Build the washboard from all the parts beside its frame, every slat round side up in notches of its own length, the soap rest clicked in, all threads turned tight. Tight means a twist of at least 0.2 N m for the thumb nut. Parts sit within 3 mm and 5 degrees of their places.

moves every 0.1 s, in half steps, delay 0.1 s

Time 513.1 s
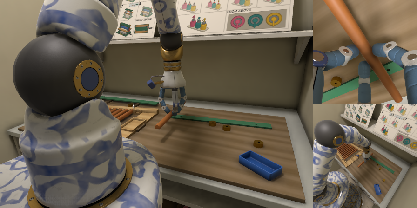C519 R507569423500600501491499600020t500483646i518510647m485508646e492451366

R404504521
R407506520
R407506520
R407508520
R404510521
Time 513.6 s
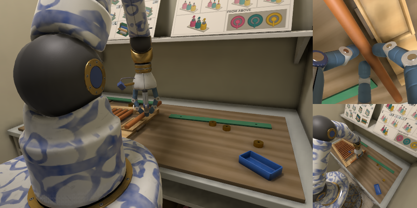C519 R482571428500600501492500600020t500483646i518510647m485508646e480450371

R407514520
R415522518
R431526514
R459518507
hold
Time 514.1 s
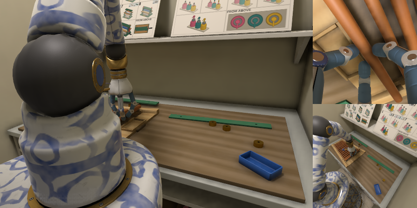C519 R460576433500600500492500600020t500483646i518510647m485508646e469454377

R500500500
hold
hold
R502506501499500502500
R502514501
